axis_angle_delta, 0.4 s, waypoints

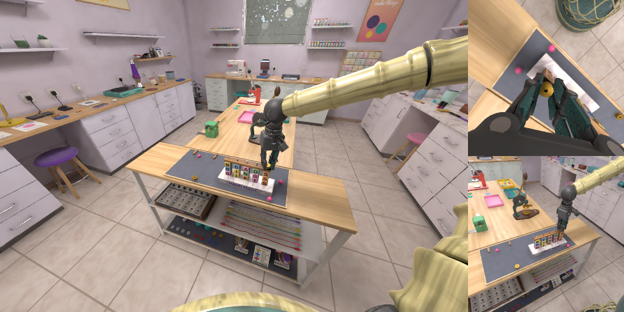R 617 -269 160, 0 0 -100, 11 99 0, 21. Base. Head -12 36. Camera 136 -18 579, 79 -17 -59, -21 -98 0

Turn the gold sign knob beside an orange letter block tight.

position: -0.1 0.0 0.0; rotation: -0.01 0.00 -1.00 51.1; gripper: 0.0
